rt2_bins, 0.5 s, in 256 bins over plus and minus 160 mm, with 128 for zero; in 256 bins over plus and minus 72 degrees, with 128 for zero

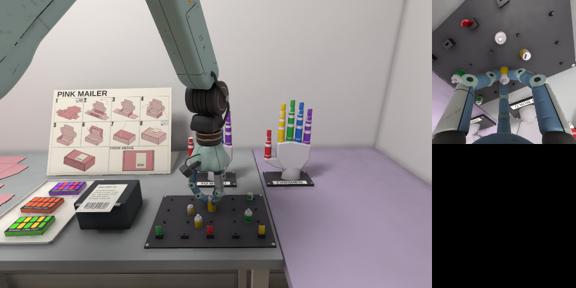R 449 24 44, 1 0 -100, 52 85 0, 15, tips 0 -14 146, 13 8 146, -14 8 146. Base. Camera -16 -276 400, 80 48 -36, 51 -86 -3

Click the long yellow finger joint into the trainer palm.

0 143 143 178 128 128 128 254 128 128 128 128 128 128 128 128 128 128 128 128
